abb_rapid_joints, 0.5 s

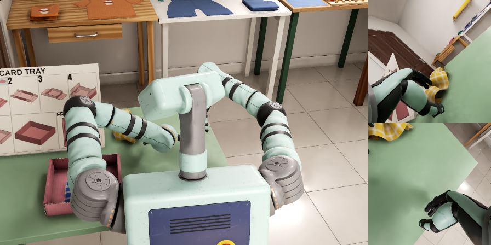R joints 98 40 -61 59 135 -130 86, 603 -141 64, -71 -2 -70, 70 1 -71, 18, tips 13 24 105, 18 55 105, 3 54 106. L joints 114 38 -105 106 77 -120 169, 618 89 42, 46 21 -86, -78 -37 -51, 48, tips 13 -9 105, 18 -70 105, 3 -70 105. Torso joints 125. Base. Camera -636 157 972, 81 -14 -57, -16 -99 3
T_ROB_R: MoveAbsJ [97.7,40.0,-61.2,59.1,134.7,-130.3,86.0], vmax, fine, tool0;
T_ROB_R: g_MoveTo 17.6;
T_ROB_R: Set_thumb [12.9,24.2,104.8];
T_ROB_R: Set_index [17.7,54.7,105.0];
T_ROB_R: Set_middle [3.3,53.9,105.6];
T_ROB_L: MoveAbsJ [114.5,37.6,-105.4,105.9,77.2,-120.3,168.8], vmax, fine, tool0;
T_ROB_L: g_MoveTo 48.4;
T_ROB_L: Set_thumb [12.6,-9.0,104.6];
T_ROB_L: Set_index [17.6,-70.2,105.2];
T_ROB_L: Set_middle [3.3,-69.7,105.4];
Set_torso [124.9];
Set_base [0.0,0.0,0.0];

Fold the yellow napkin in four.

T_ROB_R: g_MoveTo 17.4;
T_ROB_R: Set_thumb [12.5,24.2,104.3];
T_ROB_R: Set_index [17.3,55.3,105.1];
T_ROB_R: Set_middle [3.3,53.8,105.7];
T_ROB_L: MoveAbsJ [112.4,39.2,-106.2,103.6,71.6,-116.1,165.2], vmax, fine, tool0;
T_ROB_L: g_MoveTo 48.8;
T_ROB_L: Set_thumb [12.7,-9.2,104.6];
T_ROB_L: Set_index [17.6,-70.0,105.2];
T_ROB_L: Set_middle [3.4,-69.5,105.4];
